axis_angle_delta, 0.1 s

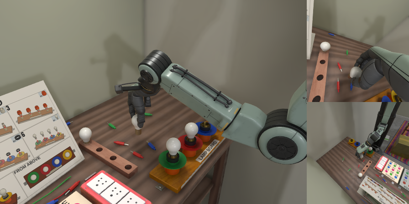R 625 -170 988, 1 0 -100, 58 -82 0, 37, tips 19 27 148, 31 83 149, 8 82 150, -13 51 67. Base. Camera 347 495 1447, 28 -83 -48, -95 -32 1

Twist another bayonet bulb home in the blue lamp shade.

position: -3.9 -2.2 0.7; rotation: -0.02 0.05 1.00 9.0; gripper: 2.2; thumb: 0.1 1.8 -0.4; index: -0.1 -0.8 -0.2; middle: 0.0 -0.9 -0.3; ring: 0.0 -0.1 0.1
base: 0.0 0.0 0.0
